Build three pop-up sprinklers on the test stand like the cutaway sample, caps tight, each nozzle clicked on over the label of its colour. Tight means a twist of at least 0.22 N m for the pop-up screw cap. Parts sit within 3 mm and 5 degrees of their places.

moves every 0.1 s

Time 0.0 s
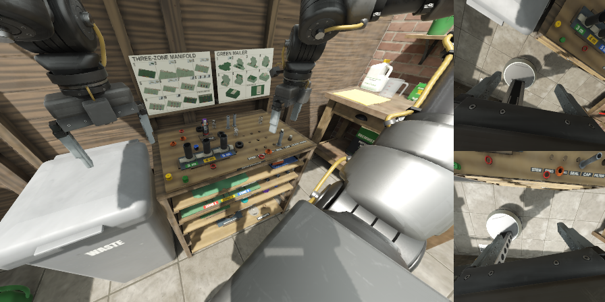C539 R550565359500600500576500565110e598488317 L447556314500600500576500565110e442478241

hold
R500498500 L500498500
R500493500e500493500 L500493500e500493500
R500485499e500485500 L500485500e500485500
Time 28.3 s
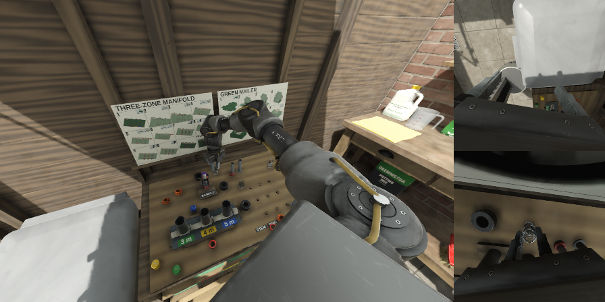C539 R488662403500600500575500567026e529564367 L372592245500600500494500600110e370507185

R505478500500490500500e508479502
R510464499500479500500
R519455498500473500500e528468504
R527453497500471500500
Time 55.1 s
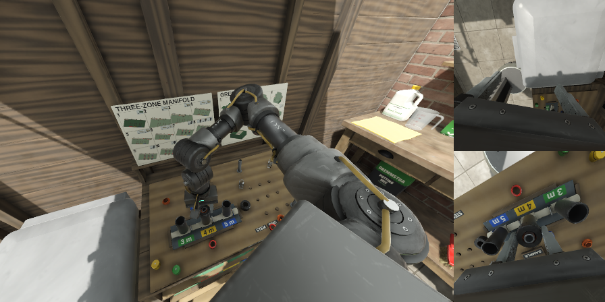C539 R481645328500600500400500493047e521551365 L372592245500600500494500600110e370507185

R500502500500555500500
R500502500500554500500e500502500
R500502500500555500500
R500502499500555500500e496495498
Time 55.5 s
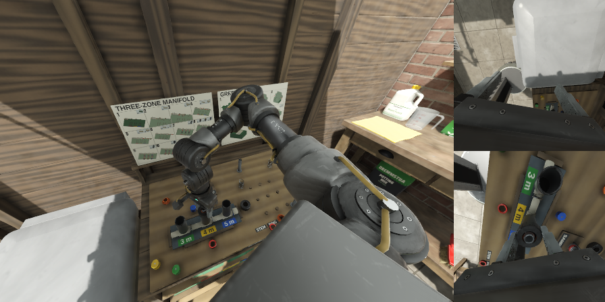C539 R481645328500600500426500567047e521551365 L372592245500600500494500600110e370507185

R500502500500555500500e496490498
R500502500500555500500
R500502500500555500500
R500502500500555500500e501503501
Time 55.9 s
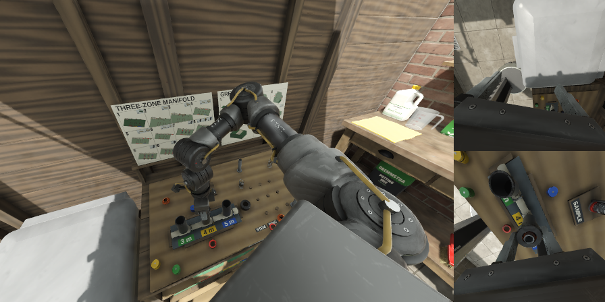C539 R481645328500600500497500600047e521549365 L372592245500600500494500600110e370507185

R500502500500550500500
R500502500500532500500
hold
hold
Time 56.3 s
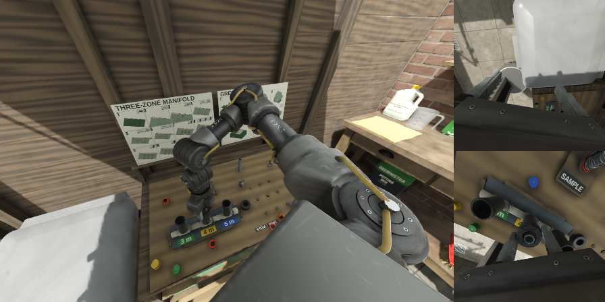C539 R481644328500600500544500590047e521550365 L372591245500600500494500600110e370506185

hold
R500502500500500500510
hold
hold
hold
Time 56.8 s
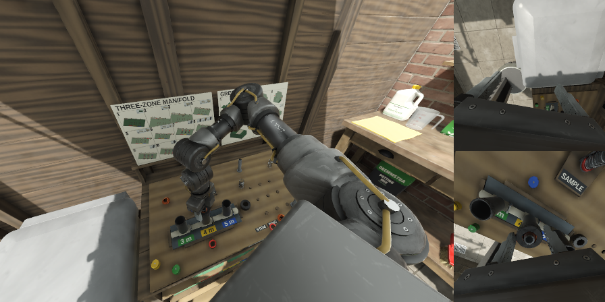C539 R481645327500600500544500590057e521550365 L372591245500600500494500600110e370506185

R500500500
hold
R500499499500489500500
R500499500500468500500
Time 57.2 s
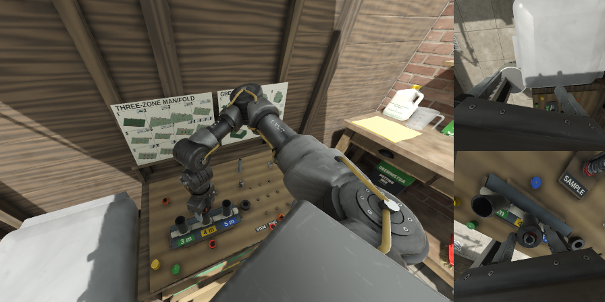C539 R481645327500600500533500595057e521550365 L372591245500600500494500600110e370506185

R500500500500452500500e498496499
R500500500500447500500
R500500500500447500500
R500500500500447500500
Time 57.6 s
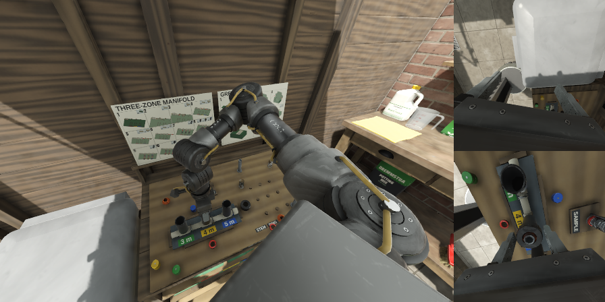C539 R481645327500600500457500590057e520549365 L372592245500600500494500600110e370507185

R501500500500447500500e497496498
R501500500500447500500
R500499500500448500500
R500500500500447500500
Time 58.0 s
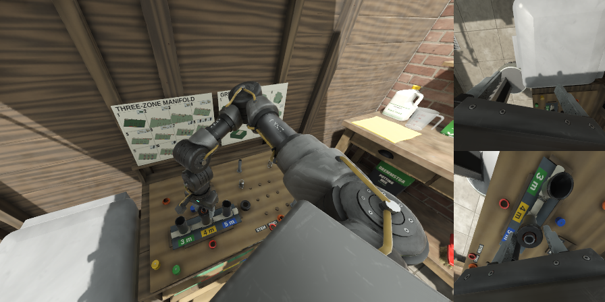C539 R481646327500600500406500535057e520548365 L372592245500600500494500600110e370507185

R500500500500447500500e497496498
R500500500500446500500
R500499500500447500500
R500500500500448500500
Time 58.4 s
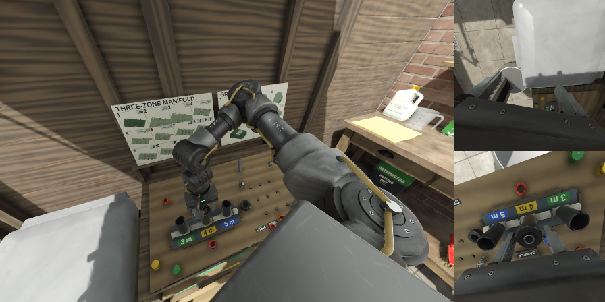C539 R481645327500600500409500458057e519547364 L372592245500600500494500600110e370507185

R500500500500447500500e500497500
R500500500500447500500
R500499500500447500500
R500499500500447500500e500496500
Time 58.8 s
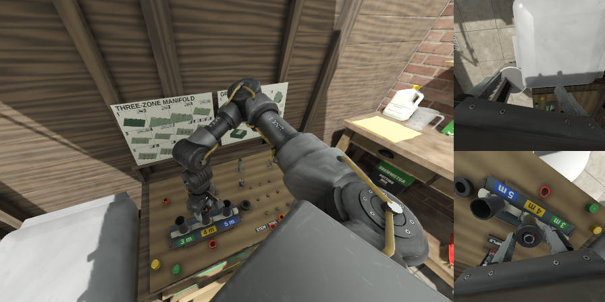C539 R481645327500600500466500406057e519546364 L372592245500600500494500600110e370507185

R501500500500447500500
R500500500500448500500
R500500500500447500500e500497500
R500500500500447500500
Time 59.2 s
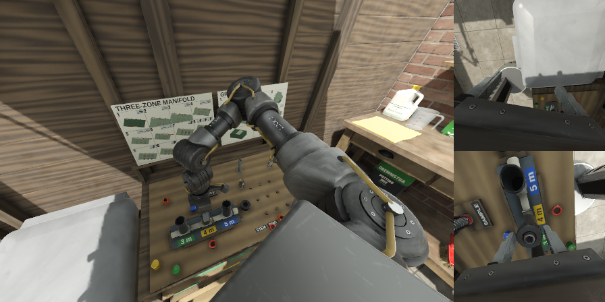C539 R481645327500600501542501409057e519545364 L372592245500600500494500600110e370507185

R500500500500447500500
R500500500500447500500e499496499
R500500500500447500500
R500499500500447500500
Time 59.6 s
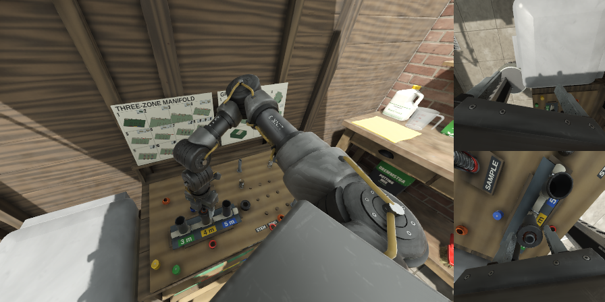C539 R481645327500600500594501465057e518544363 L372592245500600500494500600110e370507185

R500500499499459500500
R500500500500480500500
hold
R501500500500500500500
hold
